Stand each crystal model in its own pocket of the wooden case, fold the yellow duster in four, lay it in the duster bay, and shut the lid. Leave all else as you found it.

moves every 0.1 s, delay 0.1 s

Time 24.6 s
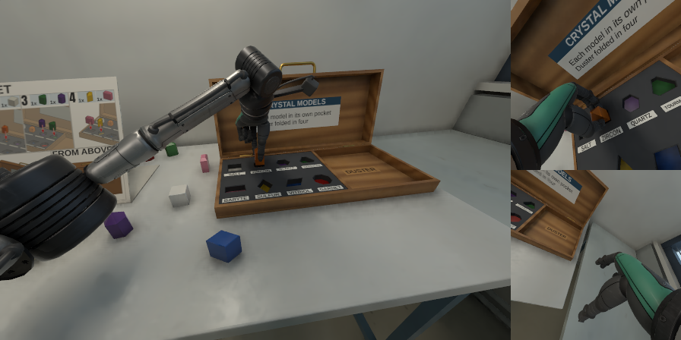C531 R612526297500600500510500600096t515488623i523606624m506606625r490540566l479539560e625536215 L500557359500600500515500401019t515471624i523438626m506437625r490457556l478458551e437538289 E506505

L499504500
L500504500
L500504500
L500505499
L500505499
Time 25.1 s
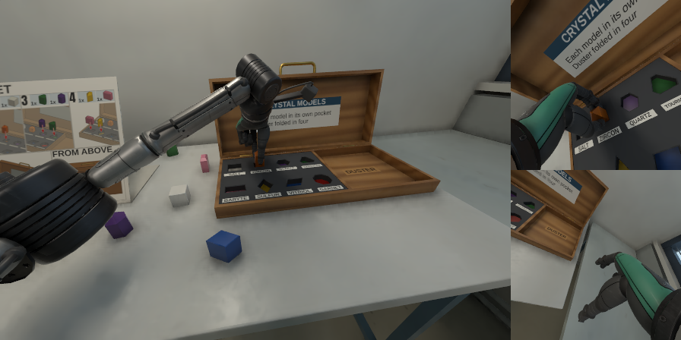C531 R612526297500600500510500600096t515488623i523606624m506606625r490540566l479539560e625536215 L499560359500600500515500401019t515471624i523438626m506437625r490457556l478458551e436540289 E506505

hold
L500500500t503479493
hold
hold
Lt502484495i499509497m499507497
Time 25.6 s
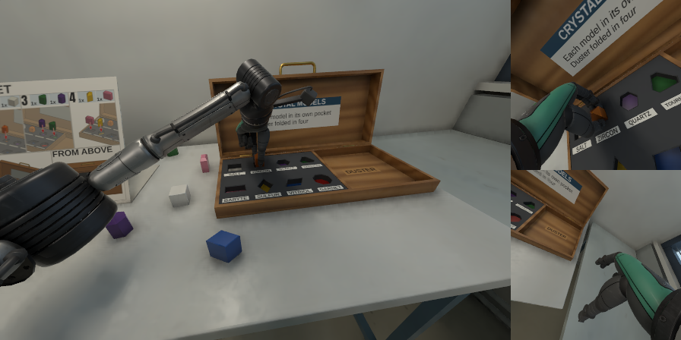C531 R612526297500600500510500600096t515488623i523606624m506606625r490540566l479539560e625536215 L499561359500600500515500401019t515471624i523438626m506437625r490457556l478458551e436540289 E506505

Lt500495499i500503499m500502499
Lt500501500i500499500m500499500
Lt500501500m500499500
Lt500501500i500498500m500498500
Lt500502500i500498500m500498500
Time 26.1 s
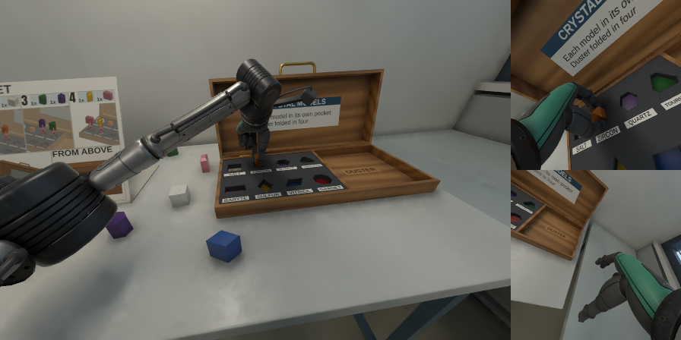C531 R612526297500600500510500600096t515488623i523606624m506606625r490540566l479539560e625536215 L499561359500600500515500401023t515474625i524436626m506436625r490457556l478458551e436540289 E506505

Lt500505500i500493500m500494500r500501502l500501501
Li500493500m500494500r501503503
Lt500503500r500502506l501502505
Lr500501504l501501503
Lr500500503l501501506
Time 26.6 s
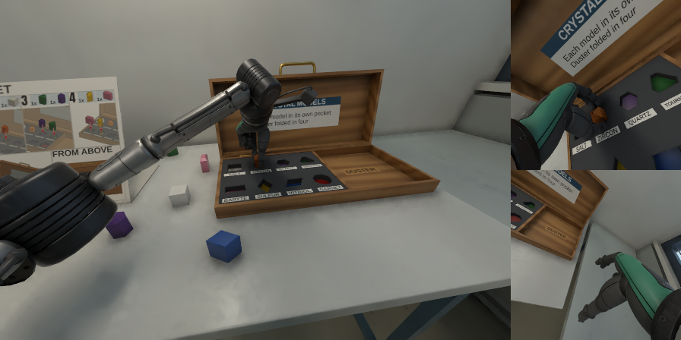C531 R612526297500600500510500600096t515488623i523606624m506606625r490540566l479539560e625536215 L499561359500600500515500401035t515478625i524428626m506429625r490460561l478460555e436540289 E506505

Lr500499504
Lr500500504l500501504
Lt500499500r500500502l500500502
Lr500500502
hold
L500497499
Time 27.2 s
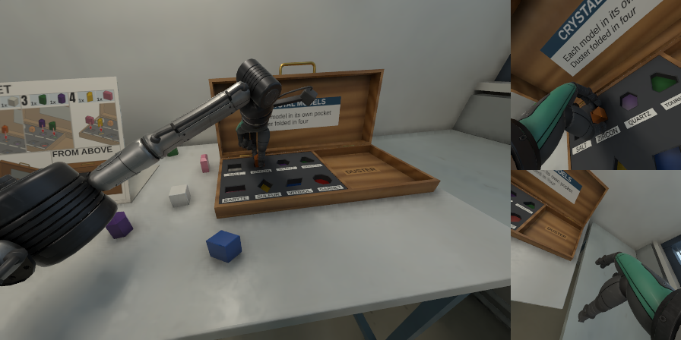C531 R612526297500600500510500600096t515488623i523606624m506606625r490540566l479539560e625536215 L499561359500600500515500401034t515478625i524428626m506429625r490460566l478461560e436540289 E506505

L500489499
L500480499
L498471499e503482499
L494466496t500502500i500498500m500498500
L483470489500499500500t500508500i500493500m500492500
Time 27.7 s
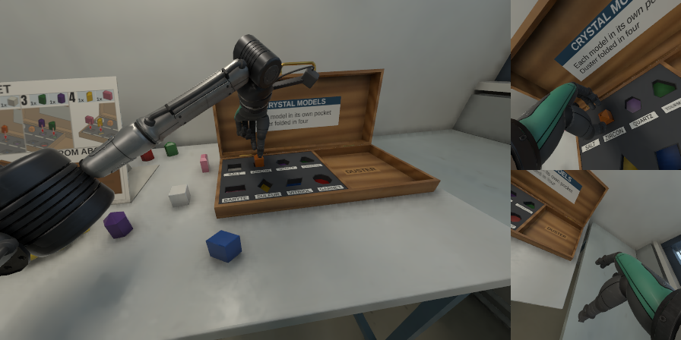C531 R612526297500600500510500600096t515488623i523606624m506606625r490540566l479539560e625536215 L498549358500600500515500401035t515478625i524428626m506428625r490460566l478461560e437534289 E506505

L471479482500498500500t500510500i500491500m500490500
L458488475500498500500
L450496469500498500500e448506488
L445500466500497500500e441500480
L445501466e440494472
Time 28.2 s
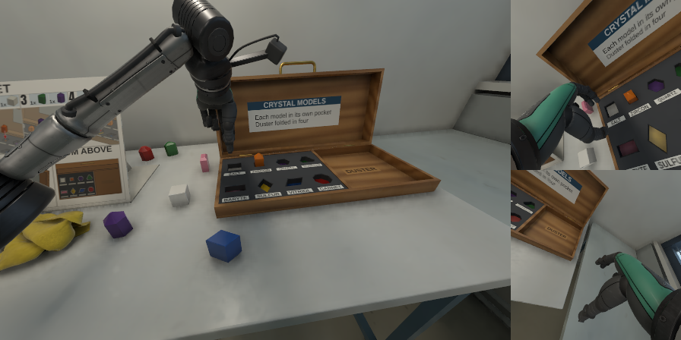C531 R612525297500600500510500600096t515488623i523606624m506606625r490540566l479539560e625536215 L476543344500600501519501402054t515487625i524419626m506418625r490460566l478461560e414534283 E506505

L448502467499498500500e448496470
L453506470498498500500e457504471
L464514478498498500500e467509475
L476521485
L487526491
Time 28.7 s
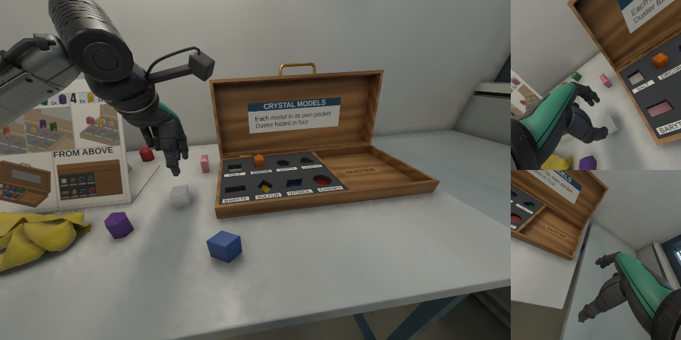C531 R612526297500600500510500600096t515488623i523606624m506606625r490540566l479539560e625537215 L454549331501600500522500402054t515487625i524419626m506418625r490460566l478461560e392537269 E506505

L494527496
L498522499
L499514499
L499506499
hold
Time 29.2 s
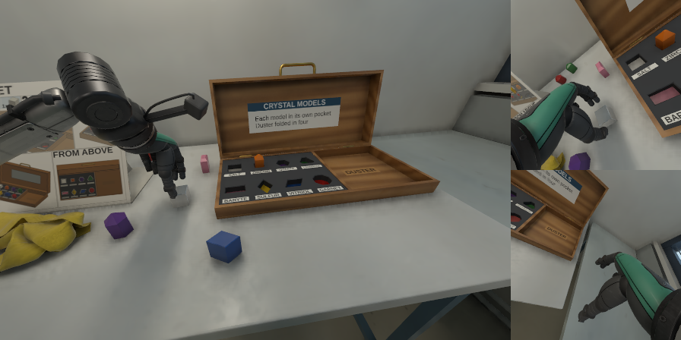C531 R612526297500600500510500600096t515488623i523606624m506606625r490540566l479539560e625536215 L452559330500600500522500402054t515487625i524419626m506418625r490460566l478461560e389541266 E506505

hold
L500502500
L501506501501499501500
L501510501501498501500
L500512501t500496500i500503500m500503500
L500511500t500494500i500505500m500505500
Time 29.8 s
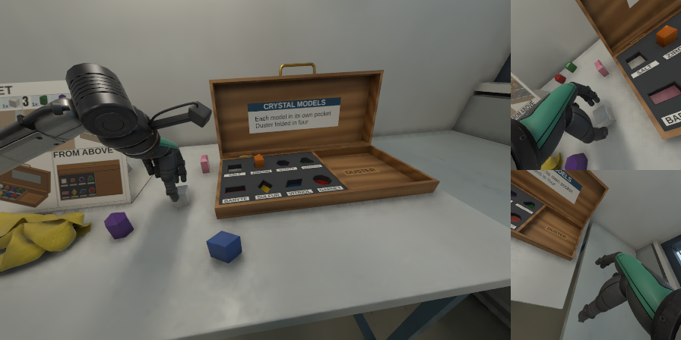C531 R612526297500600500510500600096t515488623i523606624m506606625r490540566l479539560e625537215 L453562330500600501524501403054t515487625i524419626m506418625r490460566l478461560e388542266 E506505

L500507500i500505500m500505500
Lt500499500i500501500m500501500
Lt500494499i500504499m500503499r500500499l501500499
L500500499t500499500m500503500r500501500l501500500
Lt500494500i500509500m500508500r500501500
